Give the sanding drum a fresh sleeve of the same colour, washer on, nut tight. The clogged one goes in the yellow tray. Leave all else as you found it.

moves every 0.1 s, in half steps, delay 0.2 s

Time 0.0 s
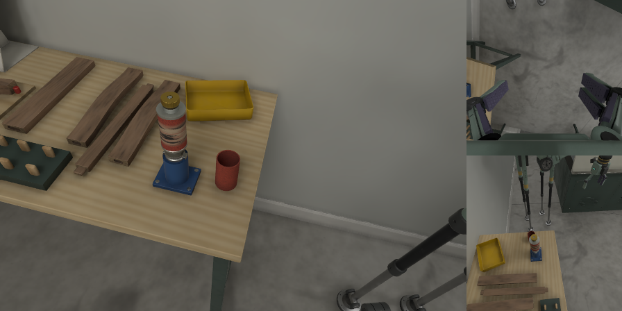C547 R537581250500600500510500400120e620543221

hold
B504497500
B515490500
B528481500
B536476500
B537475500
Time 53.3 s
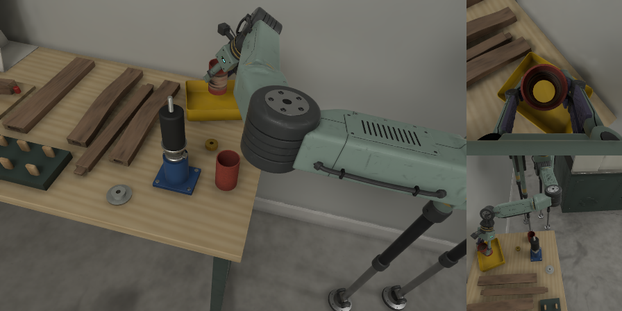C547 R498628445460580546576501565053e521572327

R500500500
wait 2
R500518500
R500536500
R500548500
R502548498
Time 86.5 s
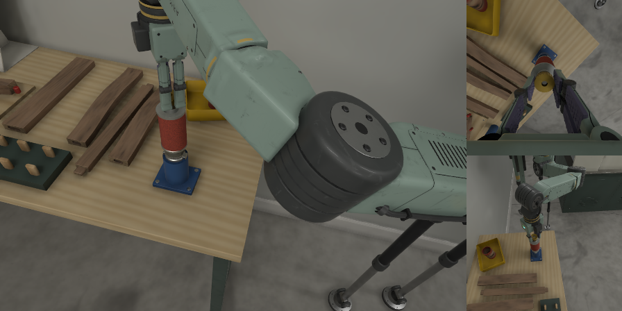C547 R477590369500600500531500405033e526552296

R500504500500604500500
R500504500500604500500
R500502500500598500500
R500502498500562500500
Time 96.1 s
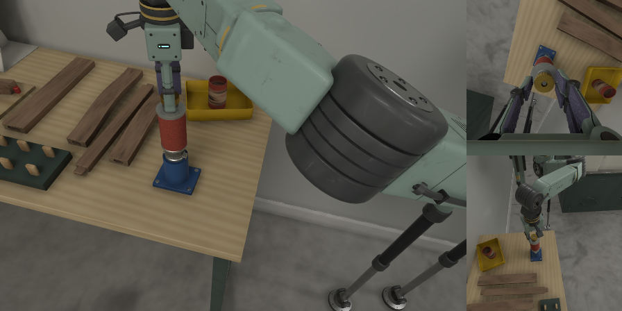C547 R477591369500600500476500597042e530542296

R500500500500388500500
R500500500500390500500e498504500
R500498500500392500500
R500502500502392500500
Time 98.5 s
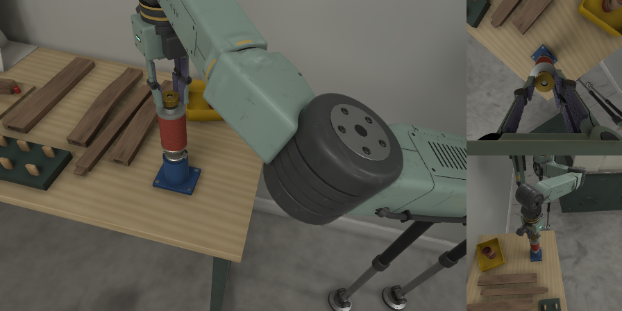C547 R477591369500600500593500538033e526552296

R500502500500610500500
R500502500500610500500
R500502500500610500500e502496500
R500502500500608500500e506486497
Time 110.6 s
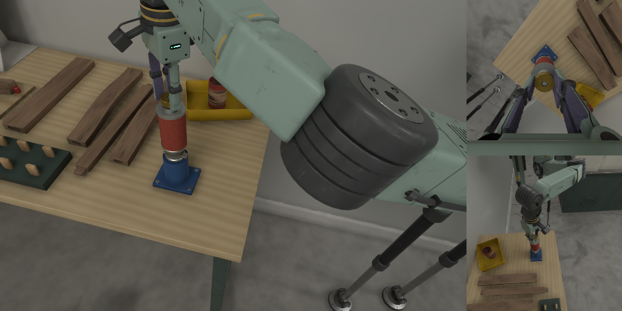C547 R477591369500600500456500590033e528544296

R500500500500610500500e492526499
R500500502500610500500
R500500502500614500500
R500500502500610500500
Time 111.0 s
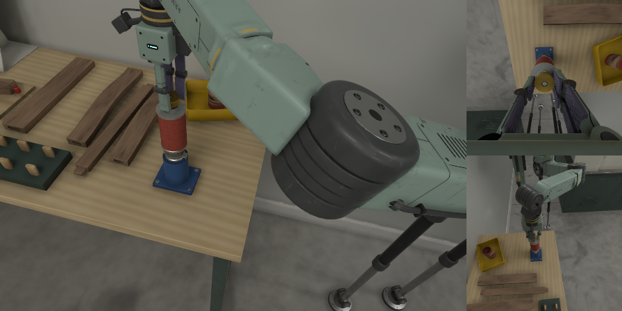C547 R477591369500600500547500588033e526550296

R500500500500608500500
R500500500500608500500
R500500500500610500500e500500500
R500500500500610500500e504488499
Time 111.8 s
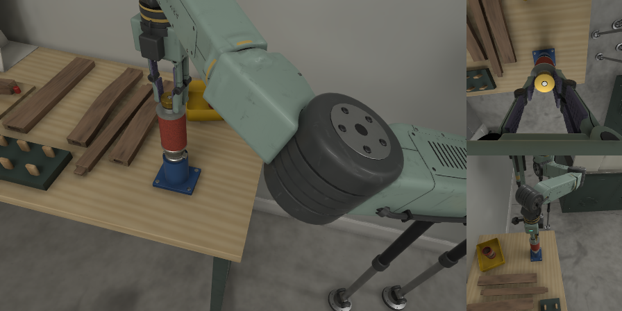C547 R477592369500600500584500446033e526553296

R500500500500614500500
R500500500500612500500
R500500500500610500500
R500502498500602500500
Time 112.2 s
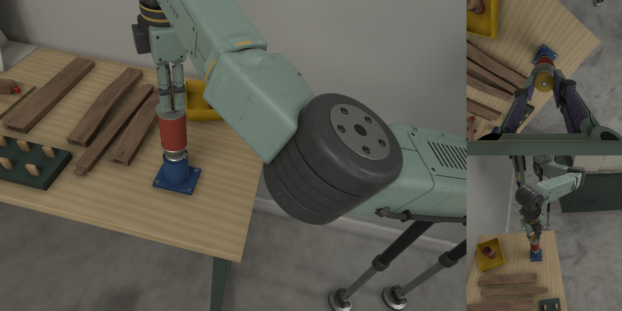C547 R477592369500600500526500404033e526552296

R498502500500568500500
hold
hold
hold
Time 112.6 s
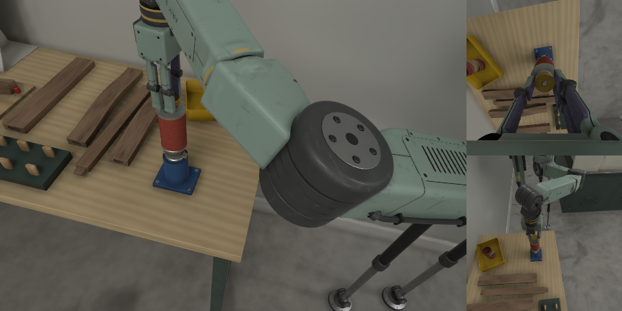C547 R477592369500600500459500409033e525554296

R500500498500502500517
hold
hold
R500500500
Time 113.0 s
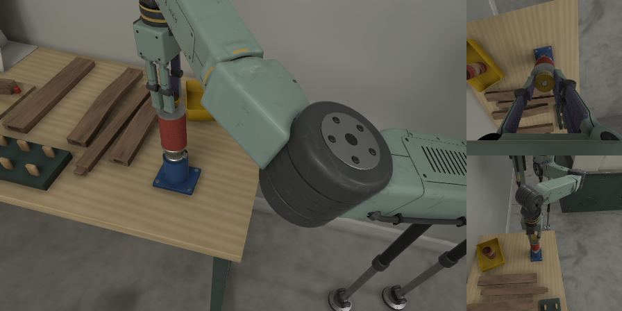C547 R477592369500600500458500409036e525554296

hold
hold
R500490500500500500505
R500470500
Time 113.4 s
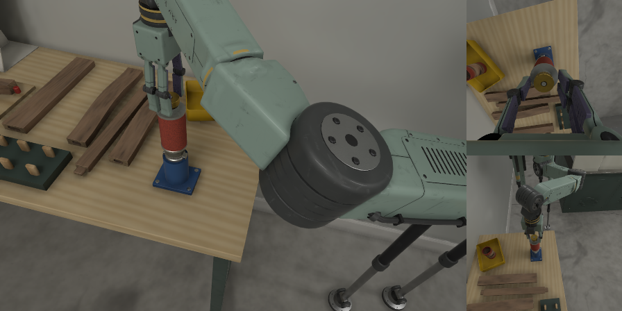C547 R477592369500600500458500409050e525554296

R506452499503498504512
R517448495506494509500
R529454489509490515517
R536468486513484518500
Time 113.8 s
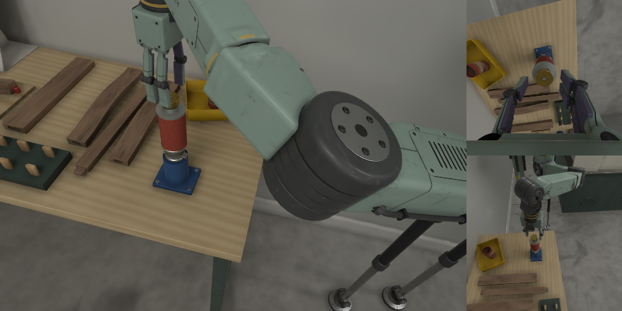C547 R478584369498600501459501409062e526552297

R542478483516482522516
R543482480516482524500
R545482480516482522518
R546482482518480521500
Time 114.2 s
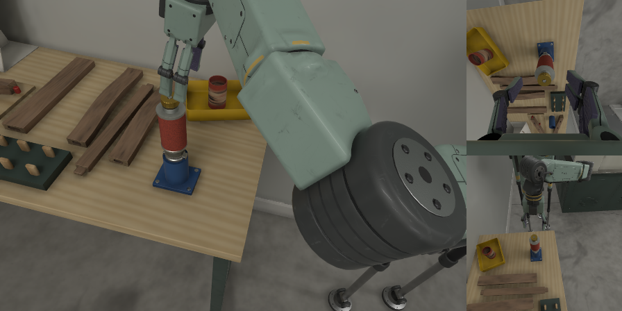C547 R486578365482598510470504405082e531548283

R546482482518480521513
R546482482516482522500
R544484482516482522517
R542484483516482520500
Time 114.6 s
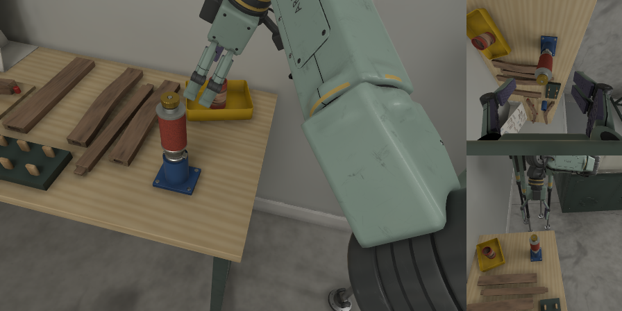C547 R497573361461590519484513402106e541547266

R536486484513486516507
R525490490508490513500
R513494496505494507500
R506498497
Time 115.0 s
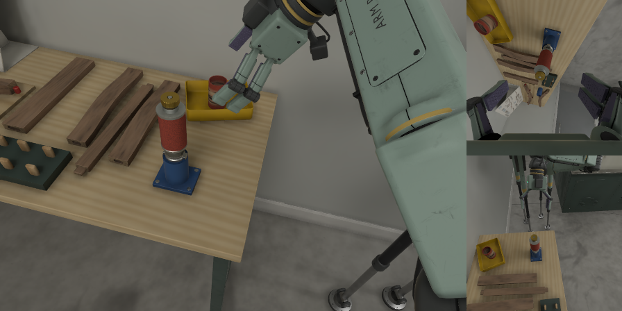C547 R505570357447582522493521403120e547546258

hold
hold
hold
hold
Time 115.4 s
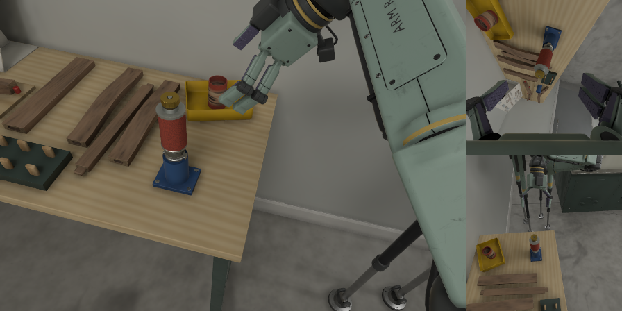C547 R506570357446581522493522403120e548546257

hold
hold
hold
hold
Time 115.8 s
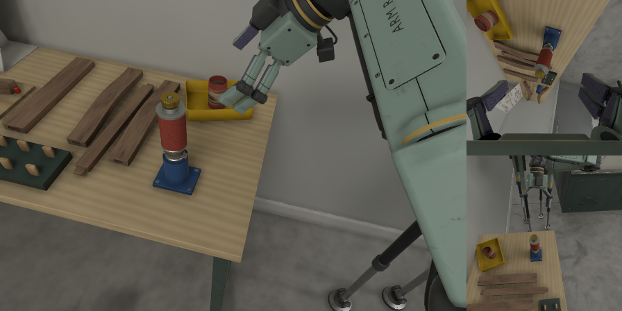C547 R506570357446581522493522403120e548546257

hold
hold
hold
hold
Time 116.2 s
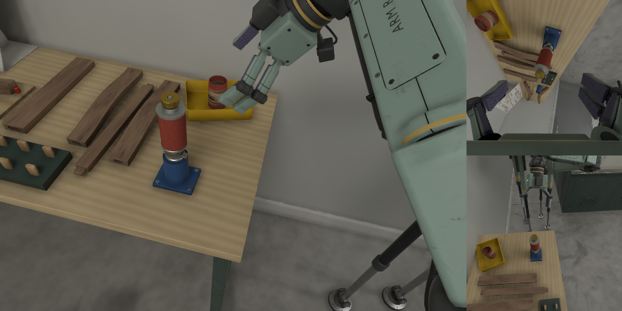C547 R506570357446581522493522403120e548546257

done
